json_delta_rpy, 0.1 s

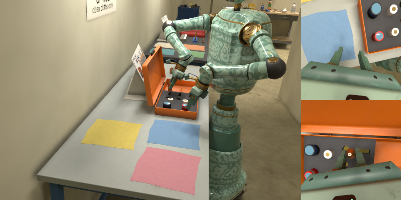R 387 -38 100, 40 -5 -92, -13 -99 0, 27. L 374 295 125, 23 -25 -94, -73 -68 0, 48. Base. Camera 901 1540 726, -22 -89 -40, -97 22 5

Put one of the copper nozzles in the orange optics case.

{"right": {"position": {"x": 3.5, "y": 5.0, "z": -7.0}, "rotation": {"roll": -0.1, "pitch": -0.7, "yaw": 0.2}, "grip": 0.00}, "left": {"position": {"x": 0.0, "y": 0.3, "z": -0.1}}}
